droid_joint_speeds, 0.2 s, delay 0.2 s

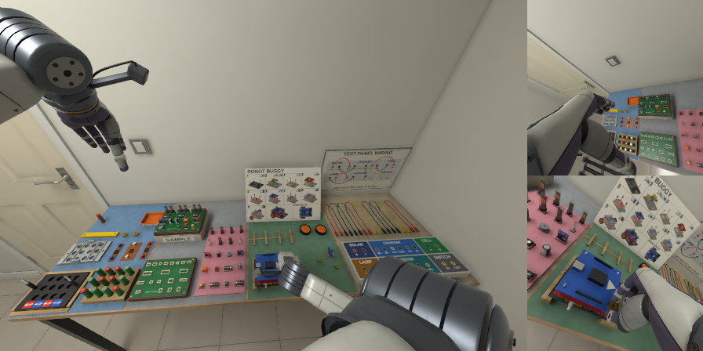R joints -25 27 -8 127 -12 -78 64, 346 -316 91, 0 1 -100, 77 -64 -1, 4, tips 14 32 124, 16 58 125, 6 44 70, -10 40 62, -20 39 56. L joints 107 12 -74 78 68 -96 61, 613 -8 589, 0 0 -100, -100 0 0, 96, tips 15 12 123, 21 -106 124, 4 -106 125, -13 -107 122, -28 -104 102. Torso joints 858. Base. Camera 120 -54 787, 65 -50 -57, -61 -80 0

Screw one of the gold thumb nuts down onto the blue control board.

[0.38, -0.54, 0.14, -0.32, -0.54, -0.68, 0.61, 1.00, -0.003, -0.019, 0.005, -0.001, 0.028, 0.011, 0.000, 0.000, 0.000, 0.000, 0.000, 0.000, -0.002, -0.002, -0.005, 0.00, 0.00, 0.00, 0.00, 0.00, 0.00, 0.00, 0.00, 0.000, 0.000, 0.000, 0.000, 0.000, 0.000, 0.000, 0.000, 0.000, 0.000, 0.000, 0.000, 0.000, 0.000, 0.000, 0.001, 0.000, 0.000, 0.00]
